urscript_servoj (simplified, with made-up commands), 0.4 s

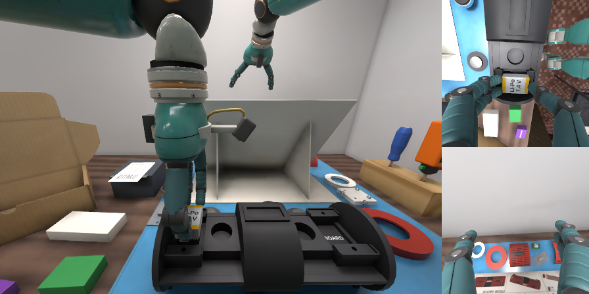R joints 107 37 -91 38 -97 54 -51, 791 -230 1124, 70 -11 -70, -16 -99 0, 126, tips 0 -75 146, 12 74 147, -12 74 147. L joints 93 34 -78 105 -91 85 -100, 375 1 930, -1 0 -100, -99 16 1, 41, tips 0 30 145, 12 -29 146, -12 -29 147. Torso joints 484. Base. Head -9 19. Camera 200 -15 1082, 93 -15 -32, -16 -99 0
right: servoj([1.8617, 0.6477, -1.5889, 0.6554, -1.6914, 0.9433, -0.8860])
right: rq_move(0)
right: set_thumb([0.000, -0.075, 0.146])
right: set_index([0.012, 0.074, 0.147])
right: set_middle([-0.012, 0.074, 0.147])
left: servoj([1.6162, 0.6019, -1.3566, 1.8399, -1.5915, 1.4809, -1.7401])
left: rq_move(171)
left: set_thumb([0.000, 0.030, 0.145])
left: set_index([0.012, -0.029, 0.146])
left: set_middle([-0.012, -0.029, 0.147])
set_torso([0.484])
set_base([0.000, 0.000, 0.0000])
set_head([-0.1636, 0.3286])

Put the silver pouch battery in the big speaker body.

left: servoj([1.5989, 0.6114, -1.3616, 1.8369, -1.6046, 1.4657, -1.7473])
left: rq_move(202)
left: set_thumb([0.000, 0.022, 0.144])
left: set_index([0.012, -0.022, 0.145])
left: set_middle([-0.012, -0.022, 0.146])
